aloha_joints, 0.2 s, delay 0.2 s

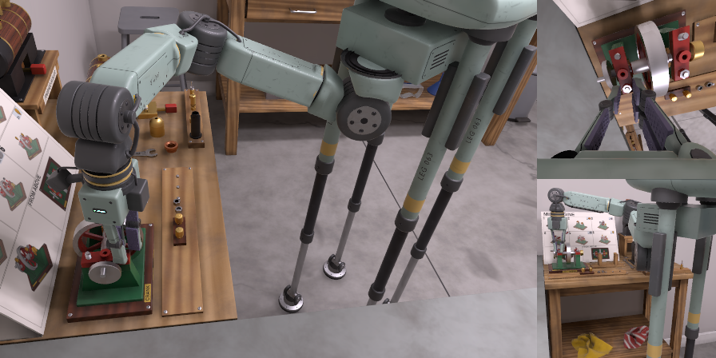R joints 48 107 -83 85 -73 98 89, 775 -26 116, 0 0 -100, -75 -66 0, 18. Torso joints 590. Base. Camera 955 425 666, -56 -51 -65, -73 68 9
[0.830, 1.874, -1.445, 1.489, -1.273, 1.718, 1.555, 0.15, 0.590, 0.000, 0.000, 0.000]

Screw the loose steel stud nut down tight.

[0.834, 1.843, -1.412, 1.499, -1.307, 1.745, 1.277, 0.08, 0.590, 0.000, 0.000, 0.000]
